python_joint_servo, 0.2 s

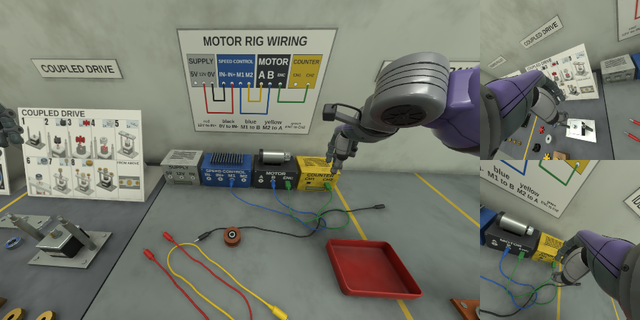R joints 152 74 -110 130 -112 90 -96, 459 -307 193, 0 0 -100, 87 -50 0, 26, tips 15 26 125, 24 67 126, 6 67 125, -10 40 66. L joints 149 72 -83 117 82 -98 57, 460 307 318, 0 0 -100, -96 -26 0, 23, tips 15 -28 125, 24 -66 125, 6 -66 125, -10 -41 66. Torso joints 399. Base. Camera 183 -16 444, 79 -15 -59, -18 -98 0
right.servo_j([2.650, 1.292, -1.922, 2.263, -1.963, 1.563, -1.683])
right.gripper.move(0.026)
right.move_thumb(0.015, 0.026, 0.125)
right.move_index(0.024, 0.067, 0.126)
right.move_middle(0.006, 0.067, 0.125)
right.move_ring(-0.010, 0.040, 0.066)
left.servo_j([2.592, 1.251, -1.454, 2.046, 1.435, -1.710, 1.000])
left.gripper.move(0.023)
left.move_thumb(0.015, -0.028, 0.125)
left.move_index(0.024, -0.066, 0.125)
left.move_middle(0.006, -0.066, 0.125)
left.move_ring(-0.010, -0.041, 0.066)
torso.move(0.399)
base.move(0.000, 0.000, 0.000)

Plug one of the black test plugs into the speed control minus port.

right.servo_j([2.650, 1.293, -1.922, 2.264, -1.963, 1.564, -1.684])
right.move_thumb(0.015, 0.025, 0.125)
right.move_ring(-0.010, 0.041, 0.066)
left.gripper.move(0.024)
left.move_thumb(0.015, -0.027, 0.125)
left.move_index(0.024, -0.066, 0.126)
base.move(0.002, 0.033, 0.012)
